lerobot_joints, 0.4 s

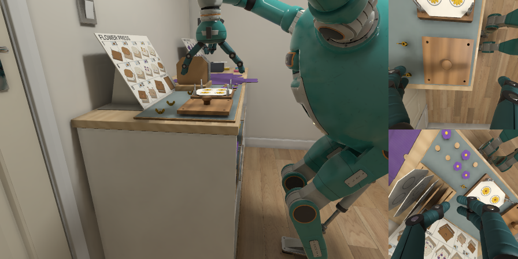R joints 141 71 -93 102 115 -90 -75, 495 -177 989, 0 0 -100, -70 72 0, 12, tips 0 -15 145, 12 14 146, -12 14 146. L joints 144 81 -102 124 -65 75 -113, 418 177 933, -1 -9 -100, -100 -1 1, 126, tips 0 91 135, 12 -90 136, -12 -90 136. Torso joints 365. Base. Camera 295 923 1016, 23 -91 -34, -97 -23 -4
{"right_j1.pos": 140.9, "right_j2.pos": 71.2, "right_j3.pos": -92.9, "right_j4.pos": 102.2, "right_j5.pos": 115.3, "right_j6.pos": -90.1, "right_j7.pos": -75.4, "right_grip.pos": 10, "right_thumb_x.pos": 0.0, "right_thumb_y.pos": -14.9, "right_thumb_z.pos": 145.0, "right_index_x.pos": 11.5, "right_index_y.pos": 14.3, "right_index_z.pos": 146.3, "right_middle_x.pos": -11.5, "right_middle_y.pos": 14.2, "right_middle_z.pos": 146.3, "left_j1.pos": 143.9, "left_j2.pos": 81.3, "left_j3.pos": -102.1, "left_j4.pos": 123.9, "left_j5.pos": -65.3, "left_j6.pos": 75.1, "left_j7.pos": -113.2, "left_grip.pos": 100, "left_thumb_x.pos": 0.0, "left_thumb_y.pos": 90.6, "left_thumb_z.pos": 135.4, "left_index_x.pos": 11.5, "left_index_y.pos": -89.9, "left_index_z.pos": 136.4, "left_middle_x.pos": -11.5, "left_middle_y.pos": -89.6, "left_middle_z.pos": 136.2, "t1.pos": 364.9, "forward.pos": 0.0, "left.pos": 0.0, "turn_left.pos": 0.0}

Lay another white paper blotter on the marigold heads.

{"right_j1.pos": 140.2, "right_j2.pos": 74.4, "right_j3.pos": -97.3, "right_j4.pos": 87.4, "right_j5.pos": 113.7, "right_j6.pos": -92.9, "right_j7.pos": -63.7, "right_grip.pos": 10, "right_thumb_x.pos": 0.0, "right_thumb_y.pos": -15.9, "right_thumb_z.pos": 145.0, "right_index_x.pos": 11.5, "right_index_y.pos": 13.2, "right_index_z.pos": 146.4, "right_middle_x.pos": -11.5, "right_middle_y.pos": 14.1, "right_middle_z.pos": 147.4, "left_j1.pos": 144.0, "left_j2.pos": 81.3, "left_j3.pos": -102.1, "left_j4.pos": 123.9, "left_j5.pos": -65.3, "left_j6.pos": 75.2, "left_j7.pos": -113.3, "left_grip.pos": 100, "left_thumb_x.pos": 0.0, "left_thumb_y.pos": 90.8, "left_thumb_z.pos": 135.3, "left_index_x.pos": 11.5, "left_index_y.pos": -88.9, "left_index_z.pos": 136.7, "left_middle_x.pos": -11.5, "left_middle_y.pos": -89.7, "left_middle_z.pos": 136.1, "t1.pos": 364.9, "forward.pos": -0.1, "left.pos": -0.1, "turn_left.pos": 0.0}
